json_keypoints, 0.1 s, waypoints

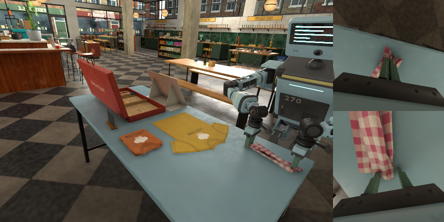R 533 -92 14, 0 0 -100, 100 1 0, 46. L 540 138 25, 1 0 -100, 100 1 1, 3. Base. Camera 1462 234 588, -59 -69 -41, -77 64 4
{"right": {"points": [532.8, -91.8, 133.7, 500.2, -92.6, 13.5, 566.6, -92.1, 13.8]}, "left": {"points": [539.4, 138.2, 144.8, 551.6, 138.4, 24.9, 528.5, 138.2, 24.8]}, "base": [0.0, 0.0, 0.000]}

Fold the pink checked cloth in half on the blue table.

{"right": {"points": [532.1, -94.0, 142.7, 502.2, -93.8, 22.4, 563.6, -93.5, 22.9]}, "left": {"points": [540.1, 137.2, 144.9, 549.8, 138.5, 24.9, 529.3, 138.4, 25.0]}, "base": [-0.3, 0.0, 0.000]}
